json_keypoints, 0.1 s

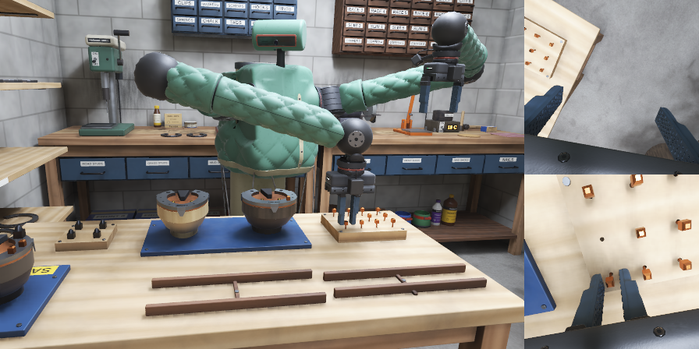R 776 -179 871, 0 0 -100, 28 96 0, 20. L 734 148 1141, 0 0 -100, 0 100 0, 110. Base. Camera 1479 -758 1198, -87 42 -24, 43 90 2
{"right": {"points": [775.5, -178.8, 991.4, 770.4, -198.0, 871.4, 781.3, -160.0, 871.3]}, "left": {"points": [734.1, 147.8, 1261.3, 733.9, 213.0, 1141.4, 734.0, 83.0, 1141.1]}, "base": [0.0, 0.0, 0.000]}

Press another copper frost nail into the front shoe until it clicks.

{"right": {"points": [777.1, -181.3, 991.3, 771.9, -200.5, 871.3, 782.8, -162.5, 871.3]}, "left": {"points": [734.3, 147.8, 1261.0, 734.1, 213.0, 1141.1, 734.1, 83.0, 1140.8]}}
